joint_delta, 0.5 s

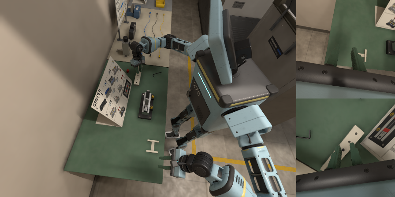R joints 48 65 -32 103 -96 100 -96, 403 -398 112, -6 20 -98, 83 55 6, 22. L joints 60 86 -44 137 -109 59 34, 409 316 236, 62 -25 -74, -36 -93 0, 30. Torso joints 506. Base. Camera 539 392 984, -15 -51 -85, -98 20 6

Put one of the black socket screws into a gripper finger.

R495506463507433480293500 B500500500
